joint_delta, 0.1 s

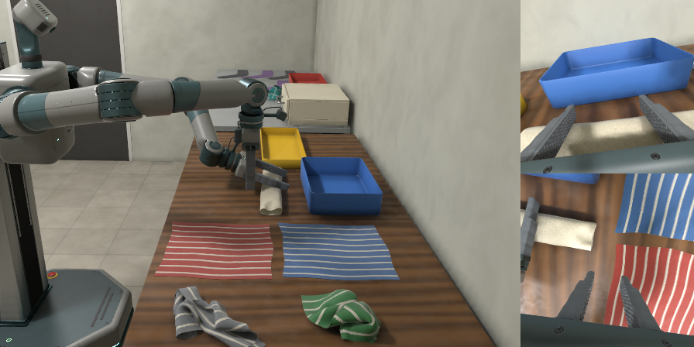R joints 107 31 -109 61 -73 88 28, 759 -309 129, 0 0 -100, -1 -100 0, 45. L joints 89 0 -115 73 -162 65 108, 873 -76 40, 94 -1 -34, -1 -100 0, 109. Torso joints 575. Base. Camera 754 -1606 676, 2 93 -37, 100 -2 2

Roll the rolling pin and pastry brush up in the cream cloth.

R499499500497500501498500 L495506504518495511516501 B500500500
